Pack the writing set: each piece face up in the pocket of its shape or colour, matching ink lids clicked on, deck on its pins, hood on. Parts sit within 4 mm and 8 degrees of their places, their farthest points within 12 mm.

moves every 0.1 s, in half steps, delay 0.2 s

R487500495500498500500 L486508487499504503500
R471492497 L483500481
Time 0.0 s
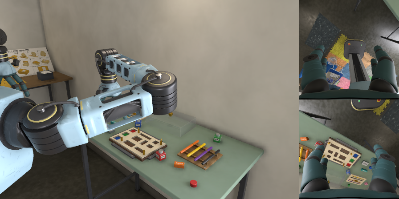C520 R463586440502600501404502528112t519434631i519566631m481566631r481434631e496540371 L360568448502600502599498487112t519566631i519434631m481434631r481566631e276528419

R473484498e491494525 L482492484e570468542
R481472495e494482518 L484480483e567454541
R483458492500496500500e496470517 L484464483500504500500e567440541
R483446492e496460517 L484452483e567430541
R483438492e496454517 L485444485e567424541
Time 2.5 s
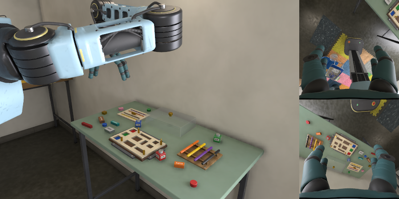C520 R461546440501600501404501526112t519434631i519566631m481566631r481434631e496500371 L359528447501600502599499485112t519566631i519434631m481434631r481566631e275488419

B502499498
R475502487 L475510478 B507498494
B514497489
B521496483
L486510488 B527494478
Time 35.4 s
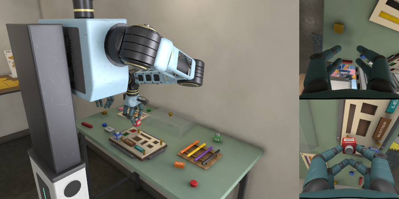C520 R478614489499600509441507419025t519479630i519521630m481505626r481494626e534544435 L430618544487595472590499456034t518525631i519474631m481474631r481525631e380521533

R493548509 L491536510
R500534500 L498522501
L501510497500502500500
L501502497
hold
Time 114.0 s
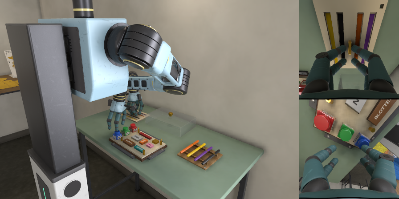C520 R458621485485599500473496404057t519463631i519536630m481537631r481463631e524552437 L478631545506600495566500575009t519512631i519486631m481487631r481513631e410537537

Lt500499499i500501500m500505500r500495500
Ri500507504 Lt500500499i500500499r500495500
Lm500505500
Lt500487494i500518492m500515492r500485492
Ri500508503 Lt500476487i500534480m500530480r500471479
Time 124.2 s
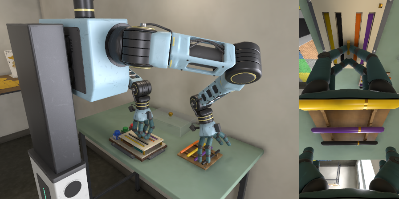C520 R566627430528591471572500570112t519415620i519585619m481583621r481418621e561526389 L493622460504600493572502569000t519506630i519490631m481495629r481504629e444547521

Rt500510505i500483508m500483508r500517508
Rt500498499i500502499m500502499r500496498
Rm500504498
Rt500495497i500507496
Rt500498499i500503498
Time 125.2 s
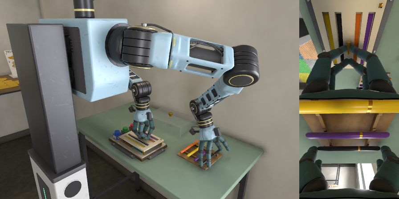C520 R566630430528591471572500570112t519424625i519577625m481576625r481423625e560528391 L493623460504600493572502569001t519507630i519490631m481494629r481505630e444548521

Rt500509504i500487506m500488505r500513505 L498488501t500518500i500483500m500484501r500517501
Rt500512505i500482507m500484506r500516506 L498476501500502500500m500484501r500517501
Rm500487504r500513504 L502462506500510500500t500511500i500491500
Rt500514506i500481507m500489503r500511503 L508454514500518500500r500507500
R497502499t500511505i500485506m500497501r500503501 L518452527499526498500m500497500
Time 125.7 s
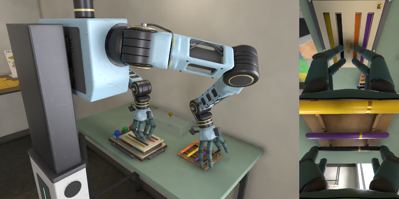C520 R566630431528591471571500570112t518426626i519576625m481565630r481436630e560529391 L493621460504600493572502569030t519522631i519476631m481481631r481518631e444547521

Rt500509505i500488506m500503500r500497500 L525458539499528498500r500502500e503460518
Rt500507504i500490505m500507499r500493499 L533470551499530498500
R497498499t500506503i500492504m500508498r500492498 L538478558500530500500
R497484499499504498500t500505503i500493504m500507498r500493498 L541486561500530500500
R496466500499510498500m500505498r500494498 L541492561500530500500
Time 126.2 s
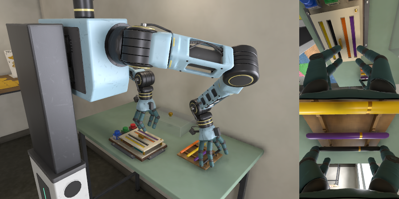C520 R566630431528592471572500570112t518426627i519576625m481560632r481441632e560529391 L497612466503600492583502556035t519526631i519474631m481475631r481525631e444540525

R483442505499524498500t500504502i500493503m500504498 L539496562499530498500
R465430510500536500500i500493503m500503498r500497498 L538498560501532497500
R442432518500544500500t500503501i500494503r500497499 L539498562501532497500
R426444525500546500500m500502499r500498499 L539498562501532497500
R414462528498546501500 L539498562499530498500
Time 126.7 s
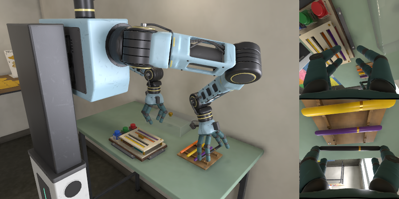C520 R564623431525591468579500561112t518426627i519577625m481568630r481433630e561526389 L506610479501600491593502535035t519526631i519474631m481475631r481525631e444536527

R409476530498548501500t501504502i500492504m500499501r500502501 L539498562499530498500
R406488529498548501500t501508504i500486506m500493503r500507503 L539498562499530498500
R404494530500548500500t500512505i500480508m500486505r500514505e492516547 L539498562501530497500
R403498528500546500500i500481507r500512503e490518548 L538500560501530497500
R403498528500546500500t500508503i500486506m500496501r500504501e489516546 L538500560501530497500
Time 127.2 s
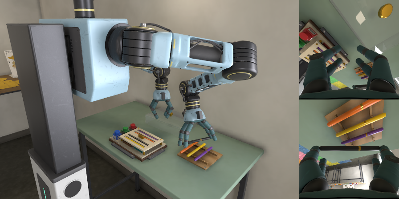C520 R546615437513591461595500531112t519426627i519576626m481567630r481433630e560526395 L515610492500599490599502513035t519526631i519474631m481475631r481525631e446535526

R403498528501548502500t500506503i500489505m500504499r500496499 L538500558501530497500
R404498530501548502500t500505502i500491504m500507497r500493497 L537498556501530497500
R404500530501548502500t500505502i500492503m500507497r500493497 L534498549501526497500
R404500530500548500500t500504502m500506498r500494498 L529498542501522497500
R403500528500548500500i500493503m500505498r500495498 L517506530502514499500
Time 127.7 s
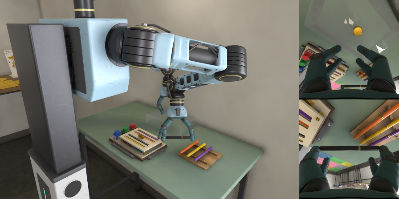C520 R524615444497591459600500493112t519426627i519576626m481562632r481438632e557531406 L524610506498599490599500488035t519526631i519474631m481475631r481525631e452534521

R406498529501548502500m500504499r500496499 L509512516502508499500
R405498527501546502500t500504502i500494503m500503499 L502512504
R406498529501546502500r500498499
R405500527500546500500i500495503 L497502499
R405502527500548500500t500507503i500490505m500496501r500504501
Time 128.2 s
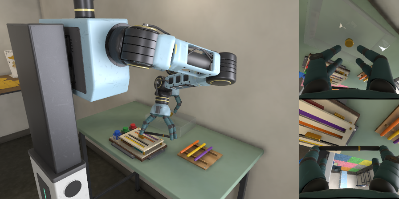C520 R505614449485591462593500462112t519425626i519576625m481568629r481432630e554535412 L528612511498600490598500480035t519526631i519474631m481475631r481525631e455535519

R409508526502548499500t500510504i500484507m500490503r500510504
R417516524503544501500t500512505i500481508m500487504r500513505
R443530515503530501500t500508503i500485506m500494502r500506502 L497498499
R471538508t500506503i500488505m500501500r500499500
R491530499t500505502i500491504m500506498r500494498
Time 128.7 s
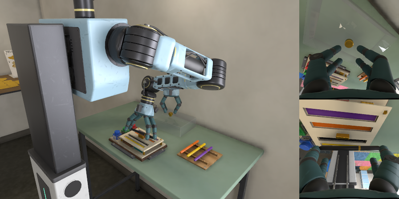C520 R486616455473591470574499433112t519427627i519575626m481561632r481439632e549541418 L528612511498600491598500480035t519526631i519474631m481475631r481525631e455535518

Ri500492504m500507498r500493498
Rt500505502i500493503m500506498r500494498
R499500498t500504502i500494503m500505498r500495498
hold
Rm500503499r500497499
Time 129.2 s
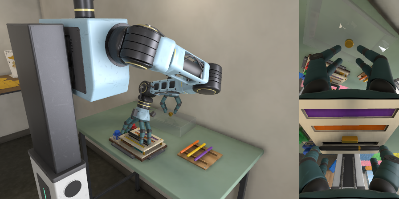C520 R482621456471591472570500428112t519426626i519576626m481565631r481435631e547545419 L528612511498600491598500480035t519526631i519474631m481475631r481525631e455535519

Ri500494503r500498499
R500502500t500503502
R500506500t500506503i500490505m500496502r500504502
R498510501t500510504i500484506m500490503r500510503
R498510501t500509504i500486506m500492503r500509503
Rt500507503i500489505m500497501r500503501
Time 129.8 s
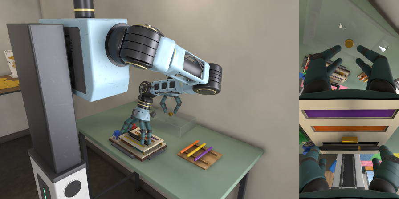C520 R482622457471592472570500429112t519426627i519575626m481567630r481433630e546545419 L527612511498600491598500480035t519526631i519474631m481475631r481525631e455535519

Rt500505502i500491504m500502499r500497499
R499500498t500504502i500492503m500505498r500495498
Ri500493503m500505498r500495498
Rt500504502m500504498r500496498
Rt500504502i500494503m500503499r500497499
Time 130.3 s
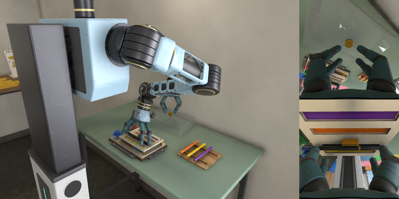C520 R482623457471592472570500429112t519426627i519575626m481565631r481436631e546546419 L527612511498600491598500480035t519526631i519474631m481475631r481525631e455535519

Rm500503499r500497499
Rt500503501i500496502m500502499r500499499
Rt500501500i500498501m500499500r500501500
R497498499t500499499i500501499m500499500r500500501
Rt500497498i500503498m500502500r500498500
R499494498t500495497i500505496m500505498r500495498
R504478498500496500500t500491494i500509494m500514491r500486491
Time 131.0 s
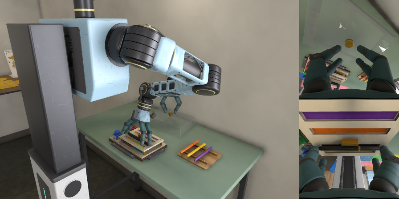C520 R482623457471592472570500429112t519425626i519577625m481568629r481432630e546546419 L528612511498600491598500480035t519526631i519474631m481475631r481525631e455535519

R513464495500488500500t500496497i500504497m500512492
R537462489500474500500i500500499r500491494
R560474483500462500500i500498501m500503498
R578488478498454501500r500499499
R584496477498452501500
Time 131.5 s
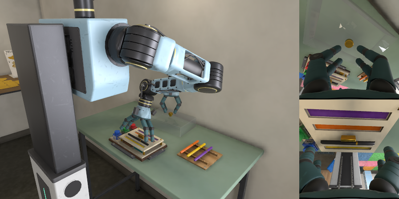C520 R484618456473592471574501433112t519418621i519583621m481581622r481419622e548543419 L527612511498600491598500480035t519526631i519474631m481475631r481525631e455535519

R588498476499450498500
R586498477499450498500
R585498475499450498500
R585500475499450498500
R585500475499450498500
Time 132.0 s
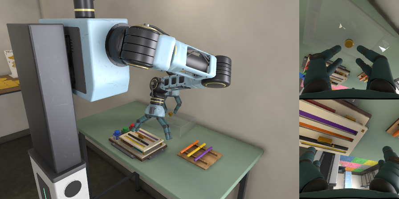C520 R502617451484591463593501463112t519419621i519581621m481581621r481418621e552537414 L528612511498600491598500480035t519526631i519474631m481475631r481525631e455535519

R586500477499452498500
R585500475499452498500
R583498476500450500500
R583498476500450500500
R584498477499450498500
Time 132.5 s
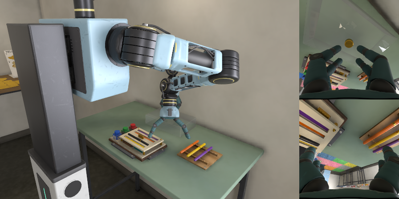C520 R522617446499591459600501498112t519419621i519581621m481581621r481418621e556533409 L528612511498600491598500480035t519526631i519474631m481475631r481525631e455535519

R585500475499450498500e512472473
R585498475499450498500
R585500475499450498500
R583502476499450498500
R581512476499452498500
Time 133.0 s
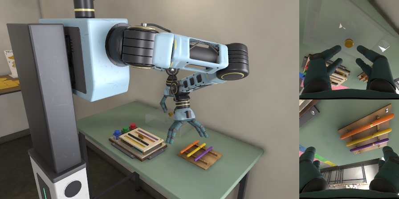C520 R542617441515591462592501538112t519419621i519581621m481581621r481418621e559526400 L528612511498600491598500480035t519526631i519474631m481475631r481525631e455535519

R573522478500454500500
R553534482502462499500
R530540489502472499500
R511532495
R502516499499494498500
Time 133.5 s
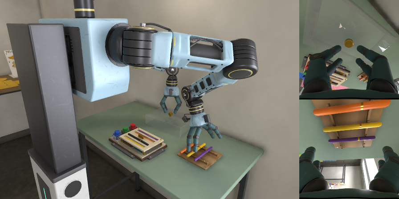C520 R557620437525591469576501565112t519419621i519581621m481581621r481418621e561525395 L528612511498600491598500480035t519526631i519474631m481475631r481525631e455535519

hold
hold
hold
R497506499
R497514499
R497524499
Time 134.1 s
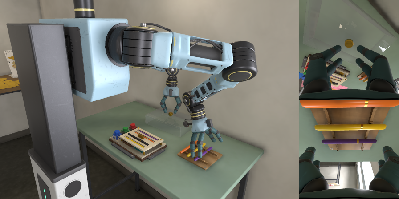C520 R559624436528591470572500569112t519419621i519581621m481581621r481418621e560526395 L528612511498600491598500480035t519526631i519474631m481475631r481525631e455535519

R496528500
R496524500
R497518499
R497508499502498499500
hold
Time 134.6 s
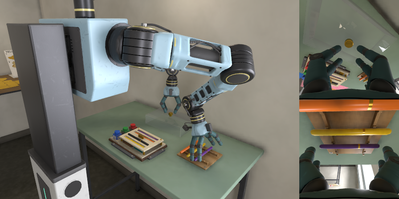C520 R559629436528591470572500569112t519419621i519581621m481581621r481418621e560529397 L528612511498600491598500480035t519526631i519474631m481475631r481525631e455535519

hold
R497498499500500500500
hold
Rt500505503i500495503m500495503r500506504
R498500501r500510507
Rt500505504i500495504m500495504r500505504
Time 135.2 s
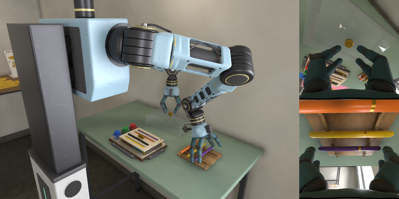C520 R559630436528591471572500570112t519419621i519581621m481581621r481418621e559529397 L528612511498600491598500480035t519526631i519474631m481475631r481525631e455535519

Rt500504503i500496503m500496503r500505504
Rt500504503i500496503m500496503r500503502
Rt500502501i500497501m500498501r500504502
Rt500506502i500491504m500492503r500510504
Rt500510504i500485506m500486505r500516505
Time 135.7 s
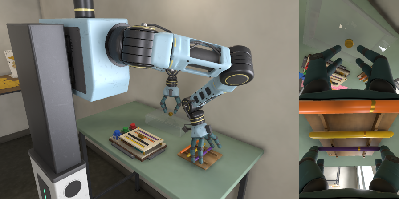C520 R559630436528591471572500570112t519424626i519577625m481574626r481427628e559529397 L528612511498600491598500480035t519526631i519474631m481475631r481525631e455535519

Rt500511504i500482507m500485505r500517505
Rt500513506i500480508m500486505r500515505
Rt500511505i500483507m500494502r500507502
Rt500509504i500487506m500501500r500499500
R499498498t500507504i500490505m500506499r500493499
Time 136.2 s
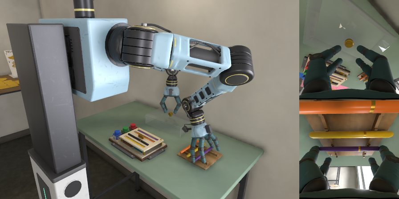C520 R559630436528591471572500570112t519426626i519575626m481558632r481446634e559529397 L528612511498600491598500480035t519526631i519474631m481475631r481525631e455535519

R497484499500506500500t500506503i500492504m500508498r500491498
R496466502500512500500t500505503i500493504m500507498r500492498
R485448506500524500500t500504502m500506498r500494498
R471440514500534500500i500493503m500505498r500495498
R455444521499542498500t500503501
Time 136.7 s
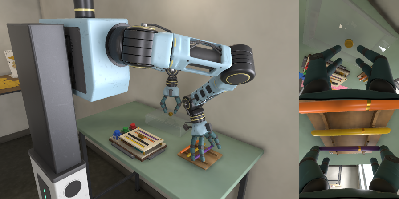C520 R559627436527591470574500567112t519426627i519576626m481565631r481438632e560528396 L528612511498600491598500480035t519526631i519474631m481475631r481525631e455535519

R443454529499546498500i500494503m500503499
R433468533498548501500m500502499r500498499
R429480532498546501500t500505502i500491504m500499500r500502500
R427488533498546501500t500508504i500486506m500492503r500508503
R425494534500546500500t500511505i500481507m500488504r500512504
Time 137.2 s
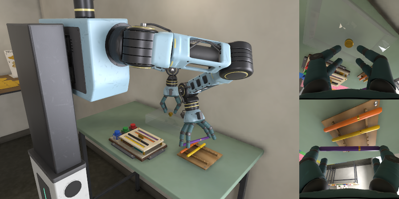C520 R548617441517591463591500540112t519426626i519576626m481570629r481434631e560526399 L528612511498600491598500480035t519526631i519474631m481475631r481525631e455535519

R425496534500546500500i500483507
R425498534500546500500t500508504i500487506m500498501r500503501
R427498533500546500500t500506503i500490505m500504499r500496499e484516539
R428498535502546499500t500505502i500491504m500506498r500493498e484516535
R427500533501546502500t500504502i500492504m500506498r500493498e484516533
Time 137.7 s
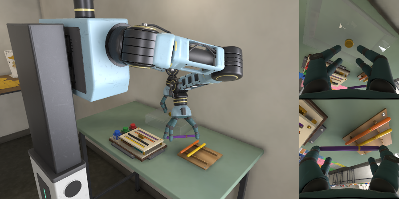C520 R531616449502591459600500504112t519426627i519576626m481561632r481443634e556531409 L528612511498600491598500480035t519526631i519474631m481475631r481525631e455535519

R425500534501546502500i500493503m500506498r500494498
R427500533501546502500t500503502m500505498
R427498533500546500500i500494503r500497499
R427498533502546499500r500497499
R427498533500546500500m500502499
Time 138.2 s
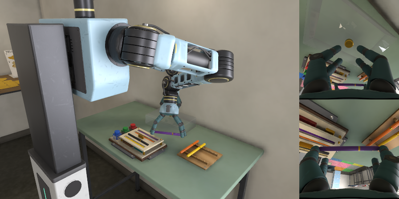C520 R517616456489591460596500473112t519425626i519575626m481568630r481436632e553534415 L528612511498600491598500480035t519526631i519474631m481475631r481525631e455535519

R425500534502546499500r500498499
R427500533500546500500
R426502531501546502500t500503501i500495502
R432508529501544502500
R448520522503532501500
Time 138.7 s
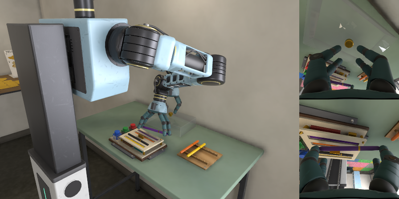C520 R501616464477591466582499442112t519425627i519576626m481570629r481433631e549538420 L528612511498600491598500480035t519526631i519474631m481475631r481525631e455535519

R470530511502518499500
R488524503500508500500t500505502i500492504m500497501r500503501
R496514500t500508504i500487506m500492503r500508503
Rt500510504i500484506m500490503r500511503
R499500498502500499500t500509504i500486506m500493503r500508502
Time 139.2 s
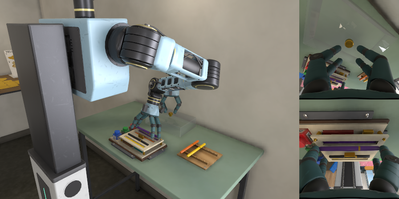C520 R493621467471591471570499428112t519426626i519576626m481569629r481434631e546542422 L527612511498600491598500480035t519526631i519474631m481475631r481525631e455535519

Rt500506503i500489505m500499500r500501500
Rt500505502i500491504m500504499r500496499
Rt500504502i500493503m500506498r500494498
R500504500t500504502m500506498r500494498
R500508500i500494503r500495498
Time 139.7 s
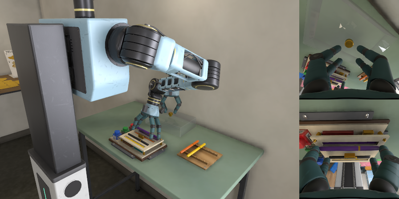C520 R493621467471591472570500428112t519426626i519575626m481564631r481440633e546542422 L527612511498600491598500480035t519526631i519474631m481475631r481525631e455535519

R499510498t500504502m500503499
R499508498
Rt500503502i500494503m500502499r500498500
hold
hold
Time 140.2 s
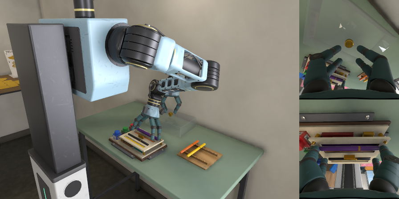C520 R493623467471591472570500428112t519425626i519576626m481569629r481434631e545543422 L528612511498600491598500480035t519526631i519474631m481475631r481525631e455535519

Ri500495502r500499499
hold
Rt500503501i500496502
Rt500501500i500499501r500500501
R497498499t500499499i500501499m500501499r500499500
Rt500496498i500503498m500503498r500497499
R497494499500498500500t500495497i500505497m500506497r500495497
R499478498t500496497i500504497m500506496r500490493
R505462496500494500500t500499498i500500499m500505497
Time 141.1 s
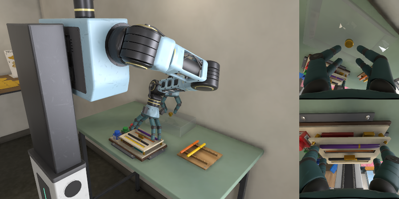C520 R493623467471591472570500428112t519423625i519578624m481572627r481431630e545543422 L528612511498600491598500480035t519526631i519474631m481475631r481525631e455535519

R521462489500482500500t500501500r500494496
R540474483500468500500i500498501m500502499
R553488477500458500500
R561494474500456500500
R562498472500454500500
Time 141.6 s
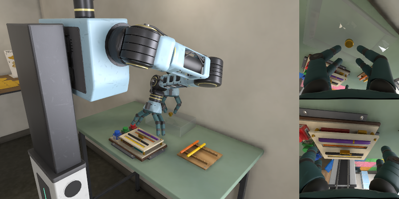C520 R497617466475592469578500437112t519421623i519579623m481577624r481422624e548540421 L527612511498600491598500480035t519526631i519474631m481475631r481525631e455535519

R563498473500454500500
R563498473499454498500
R561500474499454498500
R561500474499454498500
R560500472499454498500
